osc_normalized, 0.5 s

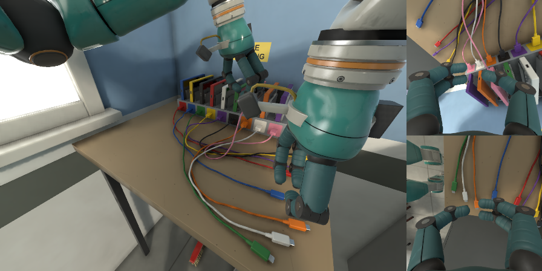R 358 3 77, 0 0 -100, 99 17 0, 13, tips 0 -16 130, 12 15 130, -12 15 130. L 550 129 145, 19 -26 -95, 62 78 -9, 23, tips 0 20 130, 12 -20 131, -12 -19 131. Base. Head 29 32. Camera 187 43 252, 74 40 -53, 48 -88 0

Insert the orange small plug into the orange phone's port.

[-0.008, 0.195, -0.285, -0.002, 0.006, 0.131, 0.78, 0.000, 0.000, 0.000, 0.000, 0.000, 0.000, 0.000, 0.000, 0.000, -0.149, -0.010, 0.054, -0.044, 0.078, -0.616, 0.64, 0.000, 0.000, 0.000, 0.000, 0.000, 0.000, 0.000, 0.000, 0.000, 0.000, 0.000, 0.000, 0.000, 0.000]
